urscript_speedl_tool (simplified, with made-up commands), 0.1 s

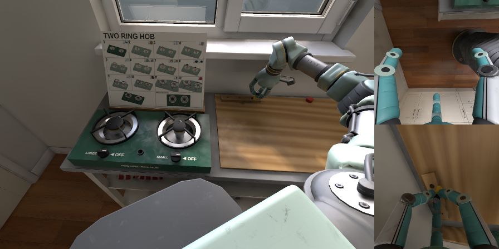R 337 480 617, 1 96 28, -77 19 -61, 9, tips 0 -11 146, 10 6 147, -12 7 146. L -502 274 119, 0 100 0, 90 0 43, 142, tips 0 82 147, 71 -41 147, -71 -41 147. Base. Head -25 49. Camera 561, 0 75 66, 100 0 0

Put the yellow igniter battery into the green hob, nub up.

right: speedl(in_tool([0.000, 0.000, 0.000, 0.00, 0.00, 0.00]), a=5)
right: rq_move(255)
right: set_thumb([0.000, 0.000, 0.000])
right: set_index([0.000, 0.000, 0.000])
right: set_middle([0.000, 0.000, 0.000])
left: speedl(in_tool([0.000, 0.000, 0.000, 0.00, 0.00, 0.00]), a=5)
left: rq_move(0)
left: set_thumb([0.000, 0.000, 0.000])
left: set_index([0.000, 0.000, 0.000])
left: set_middle([0.000, 0.000, 0.000])
set_base([0.000, 0.000, 0.00])
set_head([0.00, 0.00])
